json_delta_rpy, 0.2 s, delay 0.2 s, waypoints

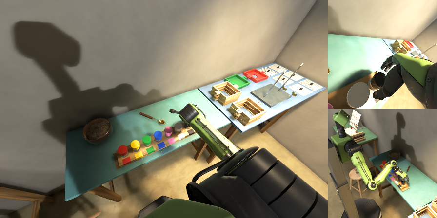R 422 -387 87, 0 0 -100, 49 -87 0, 70, tips 15 4 125, 24 89 125, 6 89 126, -10 40 66. Base. Head -30 49. Camera 117 -39 701, 57 -33 -75, -50 -87 0

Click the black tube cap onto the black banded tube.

{"arm": {"position": {"x": 0.5, "y": 0.3, "z": 23.9}, "thumb": {"thumb_x": 0.5, "thumb_y": -0.5, "thumb_z": -0.5}, "index": {"index_x": 0.0, "index_y": 0.2, "index_z": 0.0}, "middle": {"middle_x": 0.0, "middle_y": 0.1, "middle_z": -0.5}, "ring": {"ring_x": 0.0, "ring_y": 0.0, "ring_z": 0.1}}, "base": {"forward": 0.7, "left": 0.0, "turn_left": 0.0}, "head": {"pan": 0.7, "tilt": 0.1}}
